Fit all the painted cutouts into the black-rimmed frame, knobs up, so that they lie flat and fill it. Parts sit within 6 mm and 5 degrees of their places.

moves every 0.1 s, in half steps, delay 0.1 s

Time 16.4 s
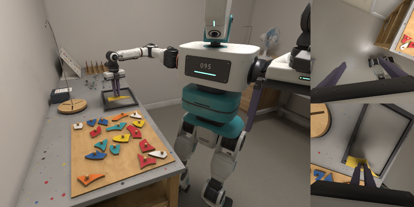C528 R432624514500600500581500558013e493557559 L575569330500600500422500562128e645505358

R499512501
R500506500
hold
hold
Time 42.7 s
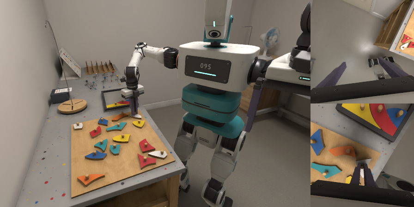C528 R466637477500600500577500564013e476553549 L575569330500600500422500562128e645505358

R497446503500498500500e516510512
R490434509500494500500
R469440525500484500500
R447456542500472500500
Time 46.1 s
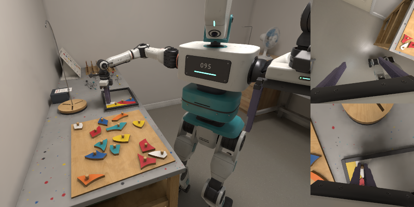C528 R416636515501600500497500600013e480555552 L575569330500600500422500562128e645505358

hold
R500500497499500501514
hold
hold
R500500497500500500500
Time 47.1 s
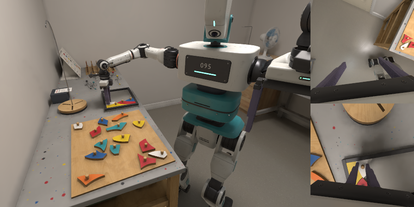C528 R416636514500600500497500600027e480555552 L575569330500600500422500562128e645505358

R500472500
R504452496
R506440486500502500500
R515446465500506497500
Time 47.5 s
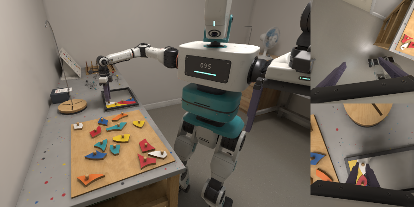C528 R416628514500600500497500600027e481555552 L575569330500600500422500562128e645505358

R527462441500510494500
R539480412500514494500e476504482
R549492392499518493500e463506474
R554498380498520491500e452498465
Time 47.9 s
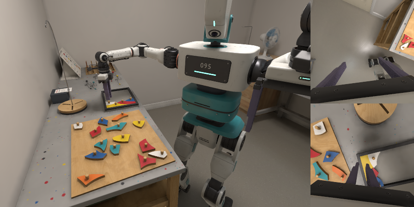C528 R423621499503600500506500600027e478554550 L575569330500600500422500562128e645505358

R557500377499520490500e447498456
R557500377498520491500
R555500378498520491500
R555500381498520491500
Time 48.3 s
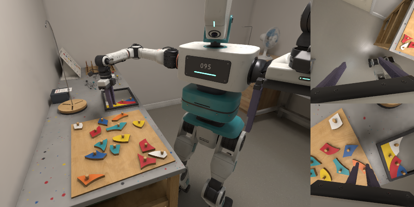C528 R435621472509600498521500598027e467554541 L575569330500600500422500562128e645506358

R550500388496518493500
R541502407497516494500
R532506428499512496500
R521516454497508497500
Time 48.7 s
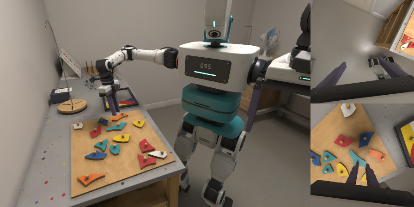C528 R445621450513599496533499594027e456554527 L575569330500600500422500562128e645505358

R511528474
R505532490497502500500
R500528497
R500520500
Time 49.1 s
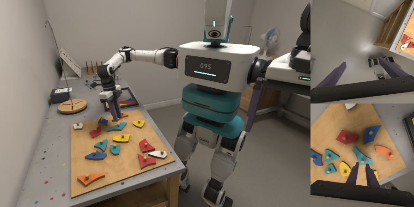C528 R448627445514599495536500593027e453555522 L575569330500600500422500562128e645505358

R500512500
R500506500
hold
hold
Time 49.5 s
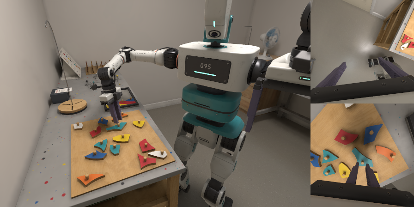C528 R448630445514599494536500593027e453555522 L575569330500600500422500562128e645505358

hold
R499510501
R497522503
R497530503
R497528500
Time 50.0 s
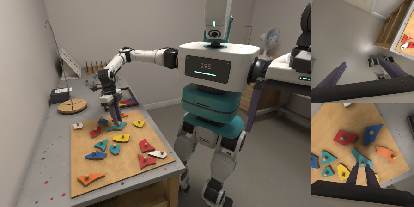C528 R447633445514599494536500593027e453556522 L575569330500600500422500562128e645505358

R499520499
R500512500
hold
hold
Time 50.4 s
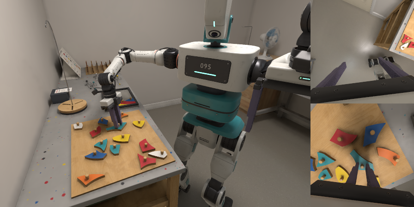C528 R447637445514599494536500593027e453556522 L575569330500600500422500562128e645505358

R500500500500500500474
hold
hold
hold
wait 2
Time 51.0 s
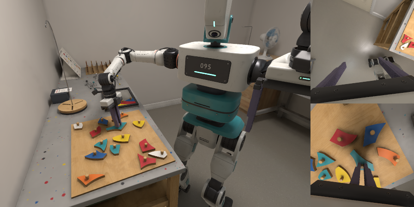C528 R447637445514599494536500593013e453556522 L575569330500600500422500562128e645505358

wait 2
R500484500
R500468500
R498446504
R496432514501498499500
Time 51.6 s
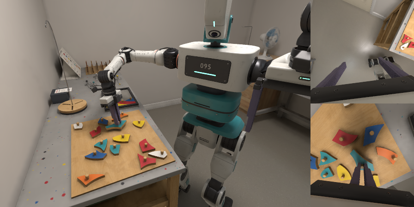C528 R447632446514599494536501593013e453556522 L575569330500600500422500562128e645505358

R489438539501492499500
R483456568501486499500
R479476599500480500500
R477490625500476500500
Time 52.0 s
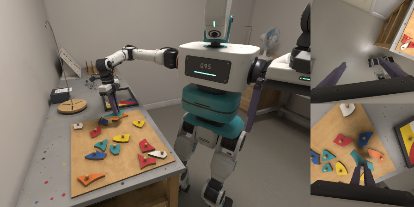C528 R444620456514599495529500596013e457554529 L575569330500600500422500562128e645505358

R481498641501474499500e573506582 Le500498500
R486500644501472499500e578510575
R493500643500472500500e583510566
R499500646501472501500e587506559
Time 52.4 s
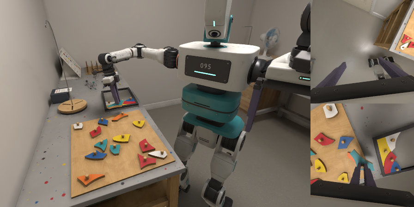C528 R440619487515599498509501600013e473555547 L575569330500600500422500562128e645505358

R506500645503472500500e585502550
R512502642503472500500e585502542
R519502636501474499500e583484536
R523500627501476499500e576470526
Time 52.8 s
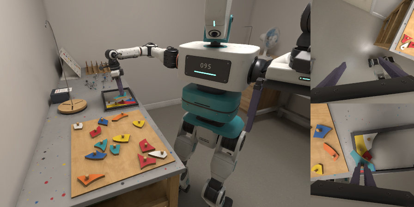C528 R442620518515599501489501599013e492556558 L575569330500600500422500562128e645505358

R522508606503478500500e565482519
R520520579501482501500
R513528547
R507528526500496500500
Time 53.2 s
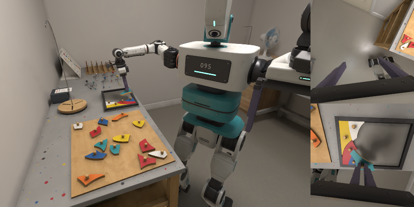C528 R447623539515599503475501597013e506552563 L575569330500600500422500562128e645505358

R504520510
R500514503501498501500
hold
hold
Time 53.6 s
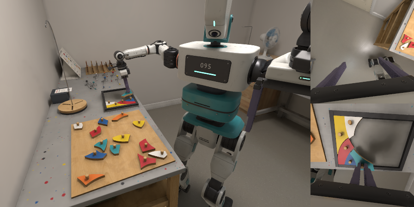C528 R447627541514599504473500596013e508552563 L575569330500600500422500562128e645505358

hold
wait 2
R499506499
R497514497
R497520497
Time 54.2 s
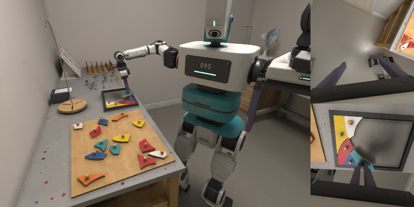C528 R447628541514599504473500596013e508552563 L575569330500600500422500562128e645505358

R500524500
R500524500
R500520500
R500518500e496508501
